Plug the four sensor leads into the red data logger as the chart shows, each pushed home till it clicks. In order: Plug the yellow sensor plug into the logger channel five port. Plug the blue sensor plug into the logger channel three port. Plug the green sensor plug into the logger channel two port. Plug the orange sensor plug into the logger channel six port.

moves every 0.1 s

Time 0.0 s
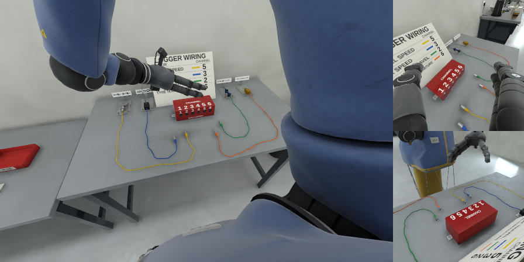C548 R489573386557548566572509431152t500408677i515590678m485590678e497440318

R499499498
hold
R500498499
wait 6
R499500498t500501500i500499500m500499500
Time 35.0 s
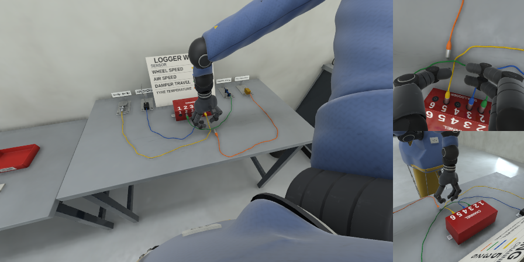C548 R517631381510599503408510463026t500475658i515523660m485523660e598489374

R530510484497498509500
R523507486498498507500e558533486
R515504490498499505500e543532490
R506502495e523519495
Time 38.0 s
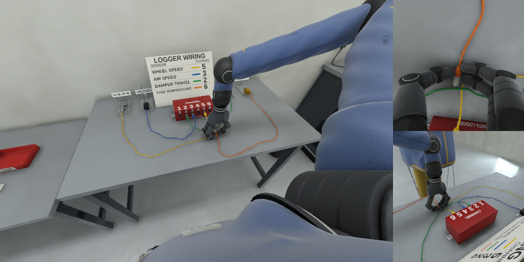C548 R528646375500600500408500461010t500482658i515514660m485514660e627518372

Rt500507496i500495497m500495497
Rt500509496i500493497m500493497
R500497497
R501493495
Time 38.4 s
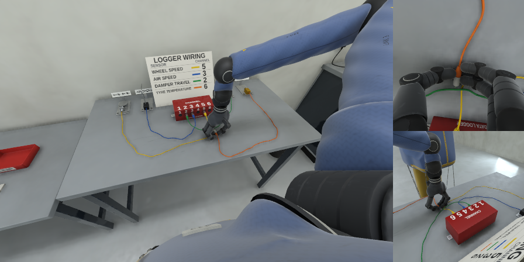C548 R528646375500600500408500461007t500484658i515513659m485513659e627518372

R500488495
R500484497t500508496
R500480501499500504500
R500478506498501508500
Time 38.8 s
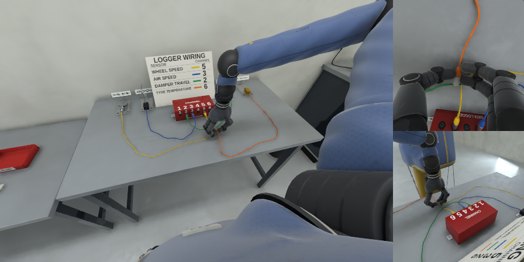C548 R528638375496600499408495461007t500484658i515513660m485513660e632517368

R501478511496502512500e541512472
R500480515495502514500
R500483520496502515500
R501488524496502515500e535532474
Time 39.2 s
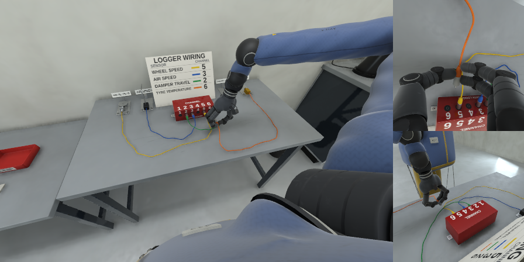C548 R528631383475597493410474465007t500484658i515513660m485513660e648523357

R501493526496502515500e531535477
R502497527496502516500
R501499527496502516500
R500502526496502514500
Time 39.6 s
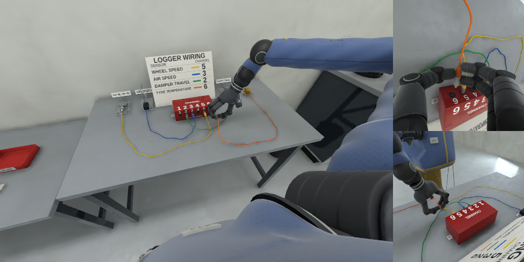C548 R527629395453588487418452470007t500484658i515513660m485513660e659535348

R494508523498502510500
R489513517
R489513509500501502500
R491509503
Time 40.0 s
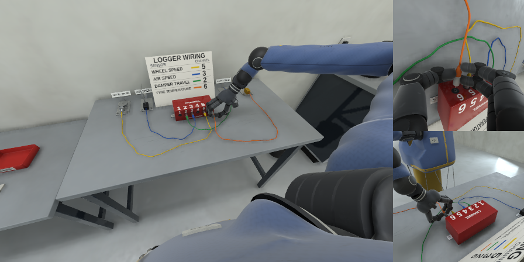C548 R524635402447584486421445472007t500484658i515513660m485513660e657538350

R496504499
hold
R499499499
hold
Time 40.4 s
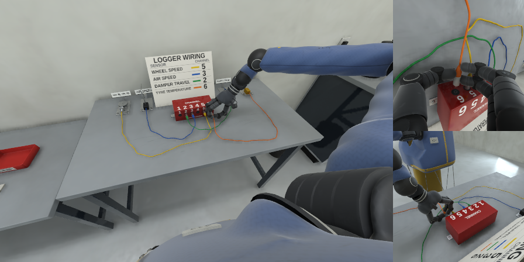C548 R523636402447584486421445472007t500484658i515513660m485513660e657539351

hold
hold
R500498500500499500500t500511494i500490495m500490495
R499497502500498500500t500513493i500489495m500489495
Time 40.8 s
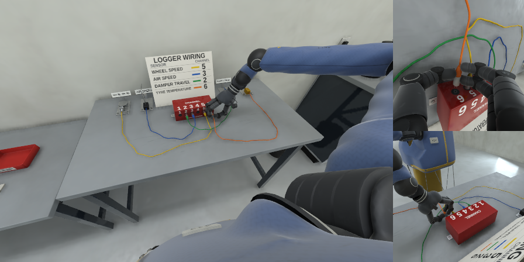C548 R523636402447584486421445471006t500484658i515513660m485513660e656539351

R499497503500497499500
R499497503500497499500e493494506
R498498503t500513493i500489494m500488494
R498498503
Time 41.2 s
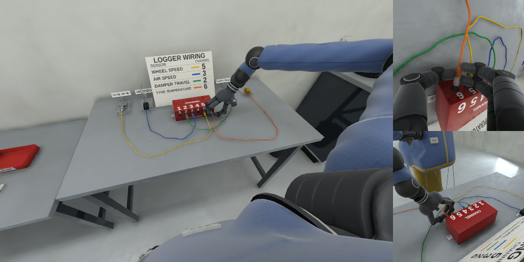C548 R523635404448584484422446469006t500485658i515512660m485513660e654536353

R499498504
R499498504500500500500
R498498504
R498498504
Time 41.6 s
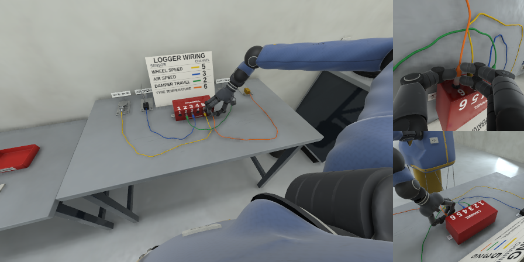C548 R522635406448584484422446469005t500485658i515512660m485513660e653536355

R498498505
R498498506
R497498506
R497498506
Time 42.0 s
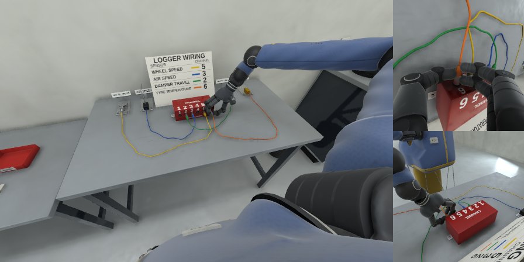C548 R522635408448584484422446469005t500485658i515512660m485513660e652536356

R498498506
hold
hold
R499497500
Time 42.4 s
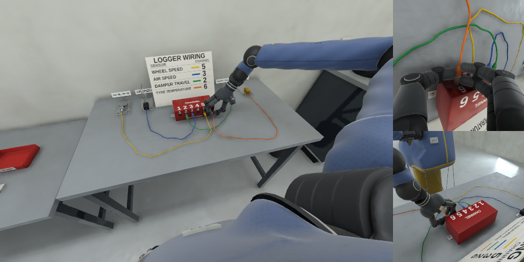C548 R522635408448584484422446469005t500485658i515512660m485513660e652536356

R500497498
R500497498
hold
hold
R500498498t500512493i500491495m500490495
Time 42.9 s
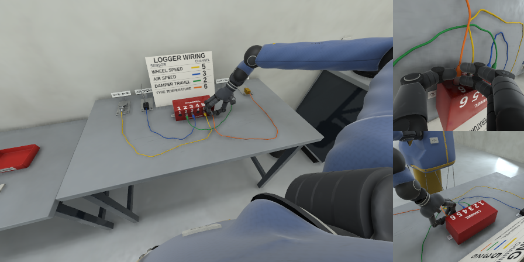C548 R522635408448584484422446469005t500485658i515512660m485513660e652536355

Rt500503497i500499498m500498497
Rt500494500i500508500m500507500
Rt500491501i500511501m500510500
Rt500490501i500511501m500511501
Rt500495500i500506500m500506500
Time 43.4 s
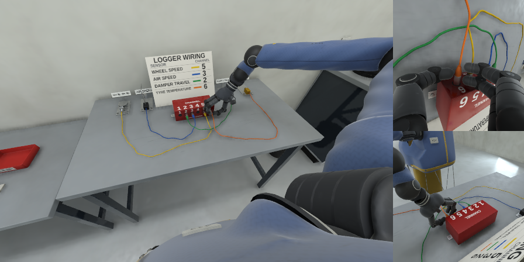C548 R522635408448584484422446469019t500479659i515520660m485520660e652536355

Ri500502500m500502500
hold
R501495499
R504490500
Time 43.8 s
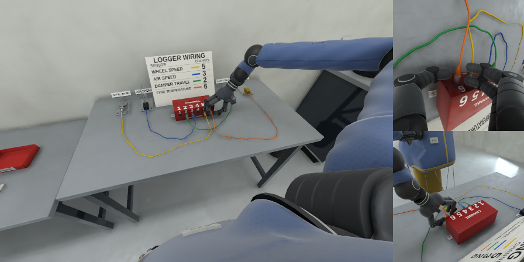C548 R523634408448584484422446469026t500475658i515523660m485523660e653536355

R508483502
R512475503500501499500
R512467502499502499500e507491491
R507460500499503498500e505489493
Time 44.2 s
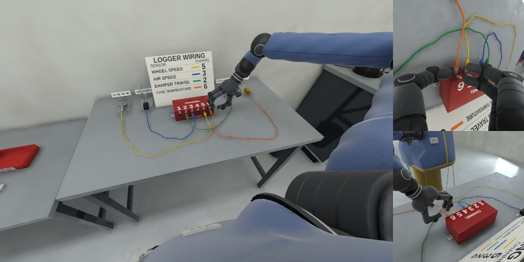C548 R528622409448584485421446471026t500475658i515523660m485523660e656534351

R499456498499503497500e500487498
R491455496499503497500e497485501
R488457494499503498500e494484502
R487457493499503498500e495485502
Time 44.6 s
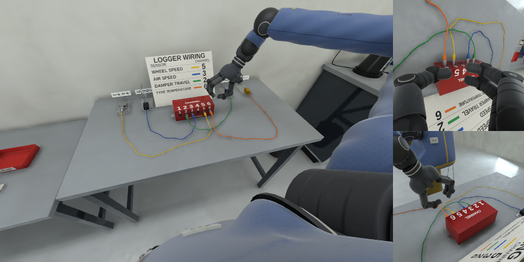C548 R525604408450586487418449476026t500475658i515523660m485523660e655527350

R489462494500503498500e494485502
R492471495500502498500
R494480497499501499500
hold
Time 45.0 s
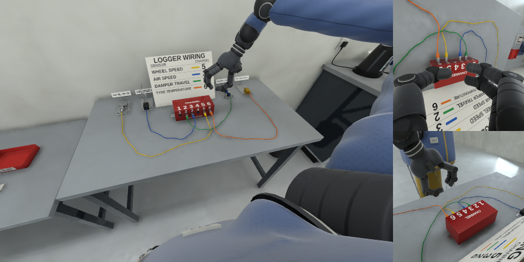C548 R522593407452587488416450479026t500475658i515523660m485523660e653522352

R499498499
hold
hold
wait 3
R498499498
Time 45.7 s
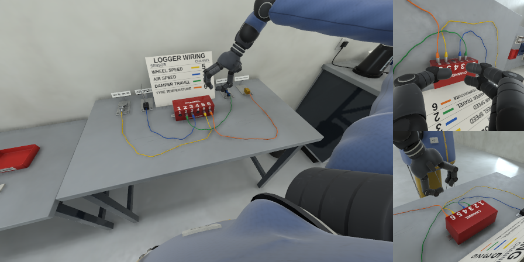C548 R522593407452587487416450479026t500475658i515523660m485523660e652522352

hold
hold
R500498499
hold
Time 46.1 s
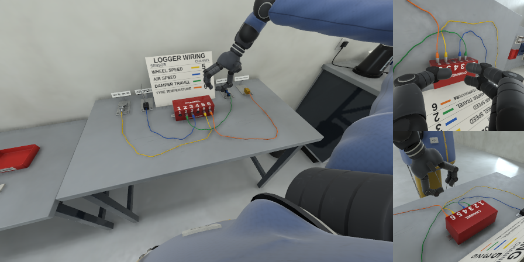C548 R521593406452587487416450479026t500475658i515523660m485523660e652522352

hold
hold
hold
hold
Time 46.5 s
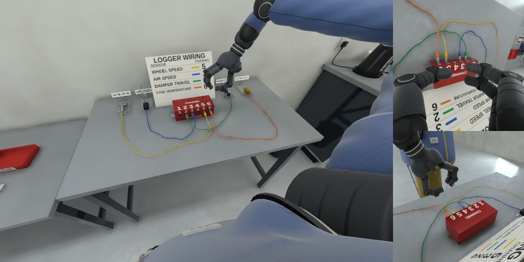C548 R521593406452587487416450479026t500475658i515523660m485523660e652522352

hold
hold
hold
hold
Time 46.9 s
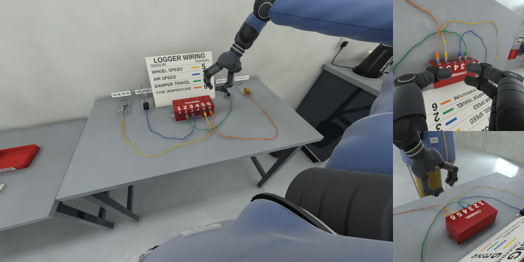C548 R521593406452587487416450479026t500475658i515523660m485523660e652522352

done
